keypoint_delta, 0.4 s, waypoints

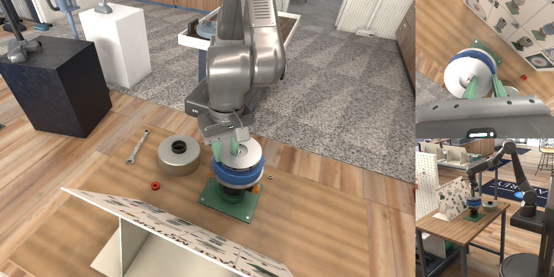R 58 420 389, 8 100 3, -93 9 -35, 32. Base. Camera 614, 3 69 72, 100 -4 0

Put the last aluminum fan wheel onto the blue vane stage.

R500494499471504490530498513 B500500500
